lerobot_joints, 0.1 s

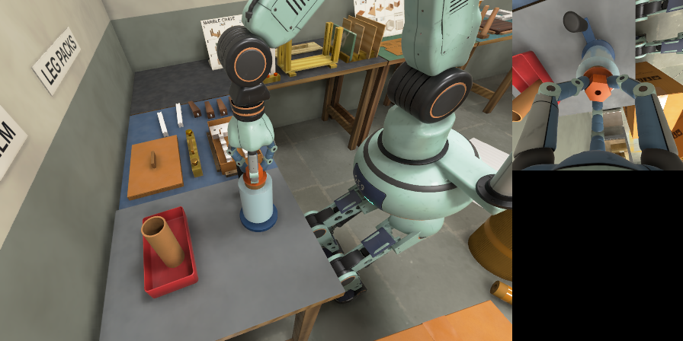R joints 0 4 118 -1 47 -136, 378 0 183, 1 -1 -100, -72 69 -1, 29, tips 0 -22 147, 20 12 147, -19 11 146. Torso joints 145. Base. Camera 466 388 578, -17 -69 -71, -95 30 -7
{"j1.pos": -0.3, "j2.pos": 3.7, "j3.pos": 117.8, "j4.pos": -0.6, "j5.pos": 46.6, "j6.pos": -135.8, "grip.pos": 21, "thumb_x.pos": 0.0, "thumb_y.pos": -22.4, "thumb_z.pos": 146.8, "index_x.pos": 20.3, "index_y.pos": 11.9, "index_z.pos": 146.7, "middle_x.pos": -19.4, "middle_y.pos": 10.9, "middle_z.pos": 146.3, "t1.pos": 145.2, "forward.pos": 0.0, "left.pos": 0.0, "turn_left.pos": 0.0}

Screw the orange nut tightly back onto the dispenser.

{"j1.pos": -0.3, "j2.pos": 3.8, "j3.pos": 117.9, "j4.pos": -0.6, "j5.pos": 46.4, "j6.pos": -135.0, "grip.pos": 9, "thumb_x.pos": 0.0, "thumb_y.pos": 2.9, "thumb_z.pos": 133.9, "index_x.pos": -8.2, "index_y.pos": -5.0, "index_z.pos": 127.9, "middle_x.pos": 8.3, "middle_y.pos": -4.9, "middle_z.pos": 128.6, "t1.pos": 145.2, "forward.pos": -0.1, "left.pos": 0.0, "turn_left.pos": 0.0}
